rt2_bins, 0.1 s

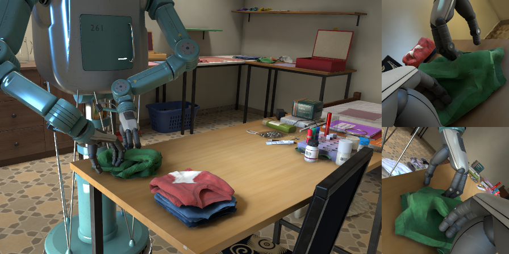R 421 -163 27, -2 17 -99, -12 98 17, 39, tips 15 20 124, 21 74 125, 4 74 125. L 346 -43 19, 14 -3 -99, -97 21 -14, 40, tips 15 -19 124, 21 -74 125, 4 -75 125. Base. Camera 1319 -619 440, -73 63 -28, 64 77 4

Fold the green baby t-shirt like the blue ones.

0 128 128 128 128 128 128 151 128 129 128 128 128 128 128 128 128 129 129 128 128 130 128 151 129 127 128 128 129 128 128 128 128 128 128 128
